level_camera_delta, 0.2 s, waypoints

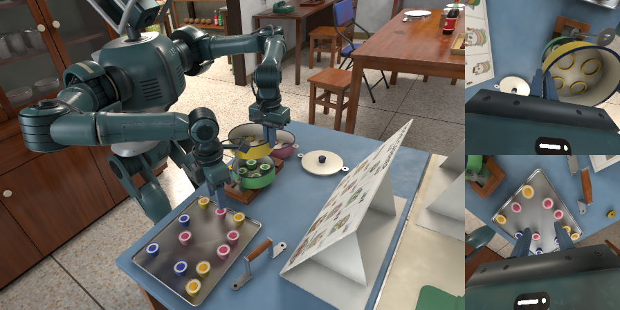R -94 503 542, 0 100 0, 46 0 -89, 46. L 61 490 747, -1 100 0, -79 -1 61, 4. Base. Camera 667, -6 57 82, 99 11 0

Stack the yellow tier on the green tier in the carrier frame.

R500500500 L499505500500500500496 B500500500
